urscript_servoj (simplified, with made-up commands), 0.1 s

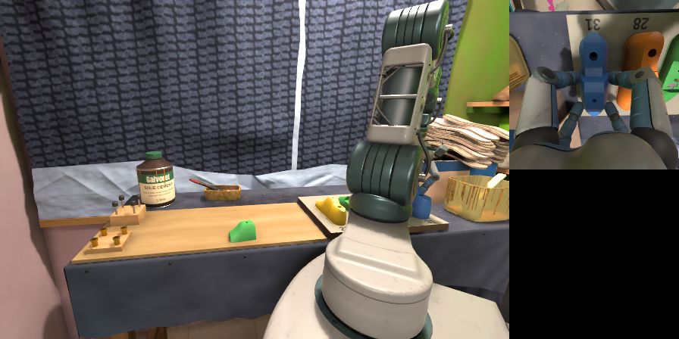R joints 86 13 8 112 -2 59 -93, 19 -505 88, 2 -1 -100, 100 -9 2, 65, tips 0 -43 157, 43 0 157, 0 41 157, -41 0 157. Torso joints 446. Base. Camera 55 339 324, 51 -82 -25, -85 -53 1
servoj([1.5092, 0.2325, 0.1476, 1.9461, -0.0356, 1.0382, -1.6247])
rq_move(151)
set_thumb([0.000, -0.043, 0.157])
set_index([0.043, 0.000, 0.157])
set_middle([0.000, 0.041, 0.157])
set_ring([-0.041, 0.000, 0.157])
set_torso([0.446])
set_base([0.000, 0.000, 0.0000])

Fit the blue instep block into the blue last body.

servoj([1.5082, 0.2334, 0.1563, 1.9581, -0.0344, 1.0165, -1.6262])
rq_move(175)
set_thumb([0.000, -0.030, 0.153])
set_index([0.022, 0.003, 0.151])
set_middle([-0.002, 0.020, 0.150])
set_ring([-0.021, 0.003, 0.151])
set_base([0.000, 0.000, -0.0003])
